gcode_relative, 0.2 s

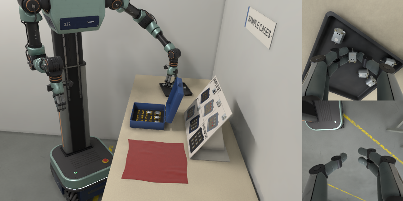R 355 -235 127, 0 0 -100, 100 1 0, 23, tips 0 -21 145, 12 20 147, -12 20 147. L 264 601 21, 0 0 -100, -9 100 0, 17, tips 0 17 145, 12 -17 146, -12 -17 147. Base. Camera 1599 -595 845, -70 54 -47, 58 81 5

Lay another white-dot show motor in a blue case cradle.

T1 G91 G1 X0.0 Y0.0 Z0.0 A0.0 B0.0 C0.0 S23.3
T2 G91 G1 X0.5 Y-0.2 Z1.4 A0.0 B0.0 C0.0 S2.6
T2 M100 (index) 0.0 1.9 0.2
